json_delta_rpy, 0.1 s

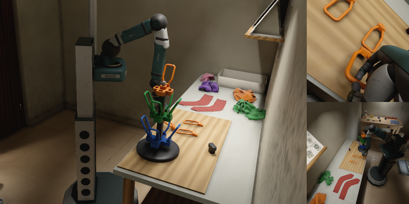R 370 -132 924, -28 21 -94, 80 -49 -35, 0, tips 18 35 106, 19 54 108, 7 44 65. Base. Camera 64 -1761 1727, 14 91 -39, 99 -13 7

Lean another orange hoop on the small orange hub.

{"arm": {"position": {"x": 9.0, "y": -5.6, "z": 12.2}, "rotation": {"roll": 2.0, "pitch": 3.9, "yaw": -0.7}}}
